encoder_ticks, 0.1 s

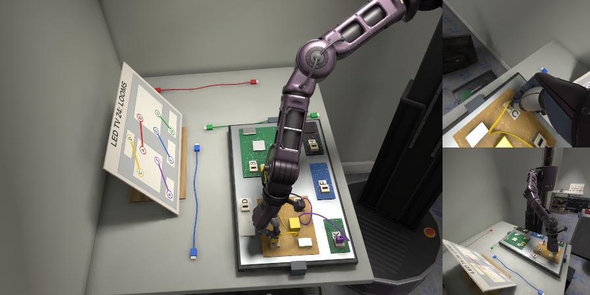R joints 68 34 -110 51 82 -33 72, 593 -251 107, -10 40 -91, 76 -55 -33, 0, tips 13 35 106, 14 45 106, 1 43 106, -9 36 47, -18 35 43. Torso joints 871. Base. Camera 1019 -71 1040, -50 -38 -78, -55 83 -6
2824,2437,792,2627,2986,1672,2863,0,13,35,106,14,45,106,1,43,106,-9,36,47,-18,35,43,871,0,0,2048

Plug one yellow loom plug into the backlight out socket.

2820,2417,805,2588,3024,1642,2803,0,15,58,97,18,23,96,1,47,106,-8,36,47,-18,35,43,871,0,0,2048
